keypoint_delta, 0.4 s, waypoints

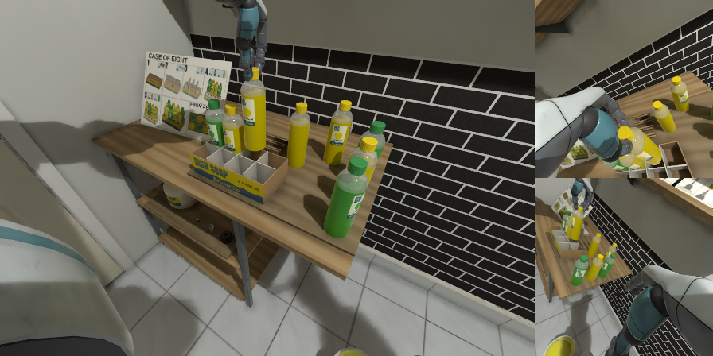R 377 108 115, 0 100 0, 1 0 100, 119, tips 21 -14 152, 30 130 154, 6 130 155. L -36 130 529, 0 100 1, -28 1 -96, 21, tips 21 -37 153, 30 -81 154, 6 -75 154. Base. Camera 451, 0 65 76, 100 0 0

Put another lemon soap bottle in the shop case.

R501500500t500500500i500500500m500500500 L497511501504500514496500487t502478493i500514496m501505498 B500500500
